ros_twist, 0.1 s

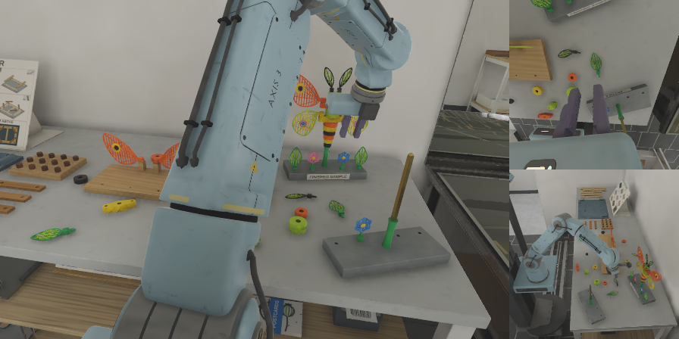R 613 -199 210, 24 8 -97, 21 -98 -3, 20. Base. Camera -126 -80 464, 88 13 -45, 16 -99 4

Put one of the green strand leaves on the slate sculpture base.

twist: {linear: {x: -0.015, y: -0.009, z: -0.185}, angular: {x: -0.29, y: 1.07, z: 0.10}}
gripper: {position: 0.020}
cmd_vel: {linear: {x: 0.000, y: 0.000}, angular: {z: 0.00}}
